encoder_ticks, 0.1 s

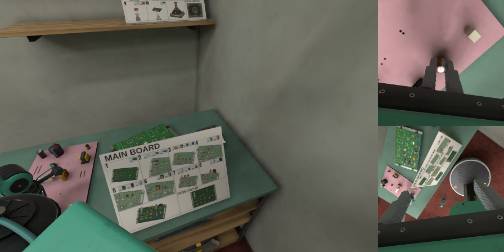R joints 146 5 -95 61 -38 103 -111, 459 76 1499, 8 18 -98, -4 -98 -19, 110. L joints 65 125 -113 123 76 -45 -17, 131 608 814, 0 0 -100, -29 -96 0, 14. Torso joints 643. Base. Camera 128 42 1443, 68 35 -65, 45 -89 0
3709,2099,972,2740,1613,3223,781,110,2783,3474,757,3449,2917,1535,1858,14,643,0,0,2048

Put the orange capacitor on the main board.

3709,2100,972,2741,1613,3222,781,110,2779,3481,768,3455,2923,1528,1854,7,643,0,0,2048
